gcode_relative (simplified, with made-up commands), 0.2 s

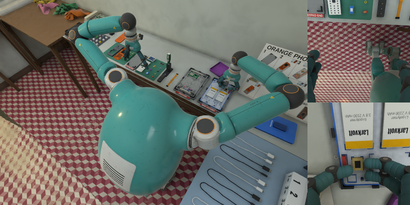R 539 -192 16, 0 -1 -100, -1 100 -1, 16, tips 0 -17 130, 12 16 131, -12 16 131. L 277 279 200, 0 0 -100, 0 -100 0, 126, tips 0 75 145, 12 -74 147, -12 -74 147. Base. Camera -213 -258 827, 42 38 -82, 59 -80 -6

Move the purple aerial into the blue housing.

T1 G91 G1 X-5.6 Y9.3 Z7.0 A0.1 B-0.5 C0.0 S20.3
T1 M100 (thumb) 0.0 -1.4 -0.1
T1 M100 (index) 0.0 1.9 0.1
T1 M100 (middle) 0.0 2.4 0.1
